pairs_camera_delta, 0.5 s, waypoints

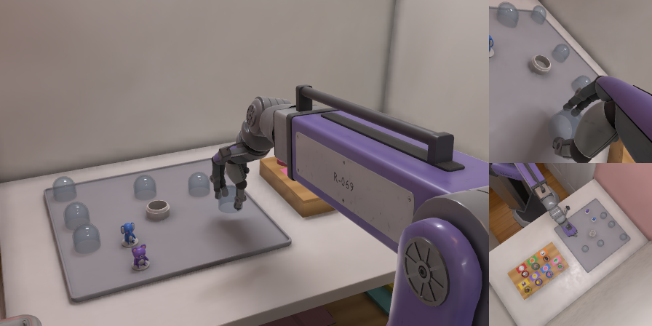R -33 68 1092, 0 90 43, -58 -35 74, 42, tips 15 15 122, 24 71 123, 6 73 123, -8 28 68, -16 30 59. Base. Camera 605, 0 -90 -43

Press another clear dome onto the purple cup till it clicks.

position x=+92 y=-62 z=+70 rotation rx=+0.5 ry=+9.9 rz=+4.5 grip=-16 thumb thumb_x=+0 thumb_y=+11 thumb_z=-2 index index_x=-1 index_y=-6 index_z=-1 middle middle_x=+0 middle_y=-7 middle_z=-2 ring ring_x=+0 ring_y=+0 ring_z=-4 little little_x=+0 little_y=+1 little_z=-1 | base forward=+0 left=+0 turn_left=+0.0
